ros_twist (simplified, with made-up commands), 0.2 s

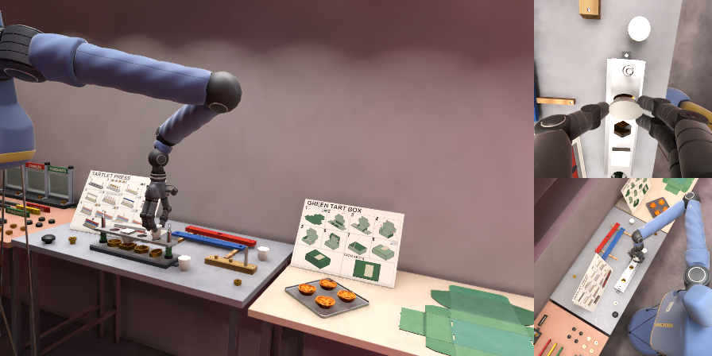R 447 -463 948, -1 -1 -100, -99 16 0, 41, tips 0 -32 176, 15 32 178, -15 31 178. Base. Camera -900 -1172 1419, 96 20 -17, 22 -97 7

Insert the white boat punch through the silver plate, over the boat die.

twist: {linear: {x: -0.001, y: 0.001, z: -0.024}, angular: {x: 0.00, y: 0.00, z: 0.00}}
gripper: {position: 0.026}
thumb: {thumb_x: 0.000, thumb_y: 0.000, thumb_z: 0.000}
index: {index_x: 0.000, index_y: 0.000, index_z: 0.000}
middle: {middle_x: 0.000, middle_y: 0.000, middle_z: 0.000}
cmd_vel: {linear: {x: 0.000, y: 0.000}, angular: {z: 0.00}}
